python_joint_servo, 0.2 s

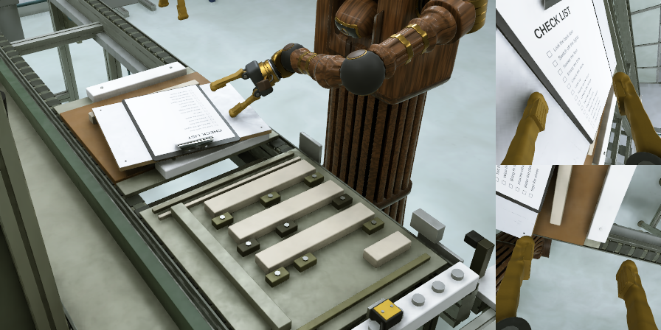R joints 153 20 -10 98 -17 -52 -8, 457 -400 1171, 0 0 -100, 0 -100 0, 100. L joints 80 8 71 108 10 74 9, 476 -105 1024, 79 -37 -50, 45 -21 87, 80. Torso joints 521. Camera 1177 1018 1784, -46 -66 -59, -82 57 0
right.servo_j([2.675, 0.355, -0.170, 1.702, -0.290, -0.906, -0.141])
right.gripper.move(0.100)
left.servo_j([1.400, 0.132, 1.233, 1.890, 0.171, 1.284, 0.161])
left.gripper.move(0.080)
torso.move(0.521)

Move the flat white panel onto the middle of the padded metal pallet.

right.servo_j([2.676, 0.354, -0.170, 1.703, -0.290, -0.906, -0.140])
left.servo_j([1.384, 0.145, 1.214, 1.930, 0.103, 1.303, 0.188])
left.gripper.move(0.040)
